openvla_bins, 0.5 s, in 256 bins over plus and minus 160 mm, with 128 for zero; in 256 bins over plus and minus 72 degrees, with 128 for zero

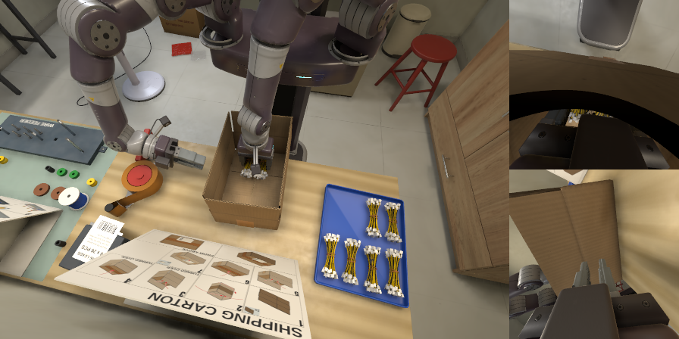R -159 -21 679, 93 30 20, -31 38 87, 20. L 5 -22 743, 2 43 90, 98 15 -10, 71. Base. Camera 680, -1 -48 -88

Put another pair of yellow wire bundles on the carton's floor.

128 128 128 128 128 128 55 128 131 133 128 128 128 235 128 128 128
